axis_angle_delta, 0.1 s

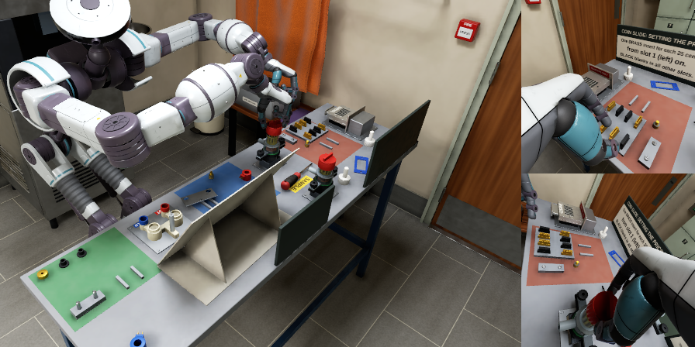R 761 189 180, -1 0 -100, 76 65 -1, 32, tips 22 22 153, 22 93 154, 9 55 78. L 679 471 133, 34 -38 -86, -75 -66 0, 13, tips 22 -35 153, 23 -82 155, 9 -55 93. Base. Camera 1272 -976 915, -34 72 -60, 88 47 6

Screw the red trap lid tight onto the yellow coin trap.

right position: -0.2 -0.1 0.0; rotation: -0.48 -0.88 0.00 1.4; gripper: 1.6; thumb: 0.0 1.9 -0.3; index: 0.2 -1.8 -0.3; middle: 0.0 0.0 0.1
left position: 0.0 0.0 0.0; gripper: 1.3; thumb: 0.0 0.1 0.0; index: 0.0 0.0 0.0; middle: 0.0 0.0 0.0
base: 0.0 0.0 0.0
